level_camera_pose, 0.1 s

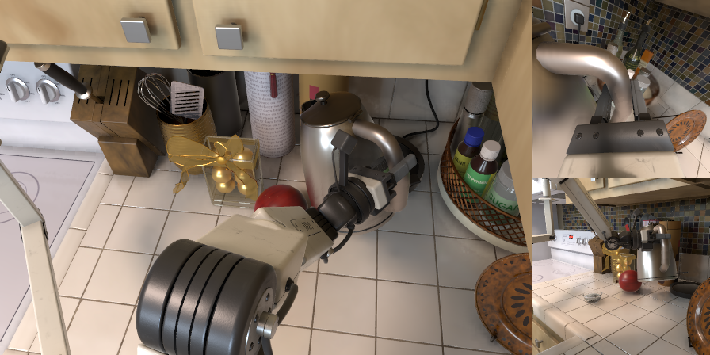R 166 545 479, 75 -1 66, 59 -45 -67, 27. Camera 1740, -6 77 64, 100 7 0
R541636370575499566559455433027

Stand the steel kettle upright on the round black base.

R544637370582499557553466422018
